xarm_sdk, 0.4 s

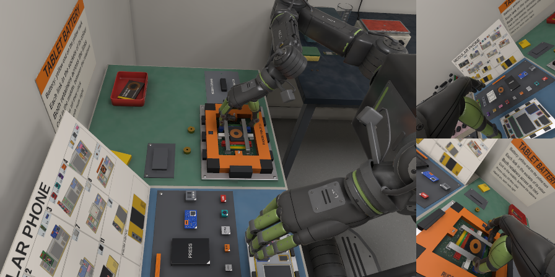R 425 -138 66, 0 0 -100, 100 0 0, 54, tips 18 7 123, 17 92 126, 4 61 113, -10 40 66, -22 39 59. L 409 296 248, 0 0 -100, -100 0 0, 96, tips 15 12 123, 21 -106 124, 4 -106 125, -13 -107 122, -28 -104 102. Base. Camera 575 534 710, -7 -68 -73, -100 3 7
right.set_servo_cartesian([424.5, -138.1, 66.5, -180.0, 0.0, 90.0])
right.set_gripper_position(479)
right.move_thumb(17.7, 7.2, 123.2)
right.move_index(17.4, 92.0, 125.5)
right.move_middle(4.4, 60.5, 112.8)
right.move_ring(-9.6, 40.1, 65.8)
right.move_little(-21.6, 38.6, 59.3)
left.set_servo_cartesian([409.1, 296.0, 247.8, 179.9, -0.2, -90.0])
left.set_gripper_position(850)
left.move_thumb(15.1, 12.0, 123.1)
left.move_index(21.1, -105.7, 124.2)
left.move_middle(4.0, -106.2, 125.3)
left.move_ring(-12.5, -106.9, 121.5)
left.move_little(-28.1, -104.4, 102.2)
base.move(0.0, 0.0, 0.0)

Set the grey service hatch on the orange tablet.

right.set_servo_cartesian([424.4, -138.0, 66.5, -180.0, 0.0, 90.0])
right.set_gripper_position(850)
right.move_thumb(14.8, -11.5, 122.8)
right.move_index(23.9, 105.7, 124.2)
right.move_middle(5.9, 106.4, 124.9)
right.move_ring(-9.6, 40.2, 65.5)
right.move_little(-21.2, 38.7, 58.8)
left.set_servo_cartesian([409.0, 296.1, 247.8, 180.0, -0.2, -90.0])
